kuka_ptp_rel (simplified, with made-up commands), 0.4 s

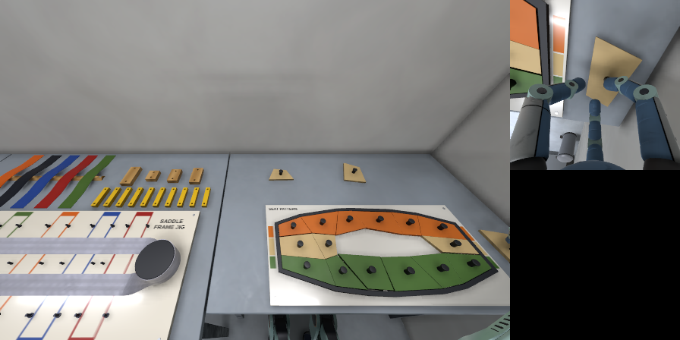R joints 66 41 63 11 71 38, 258 -564 65, 0 -1 -100, -29 -96 1, 31, tips 0 -24 146, 20 11 147, -21 12 146. Torso joints 131. Base. Head 0 46. Camera 68 210 562, 70 0 -72, 0 -100 0

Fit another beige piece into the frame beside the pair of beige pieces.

PTP_REL {A1 0.78, A2 3.88, A3 -5.40, A4 0.19, A5 1.65, A6 -8.27}
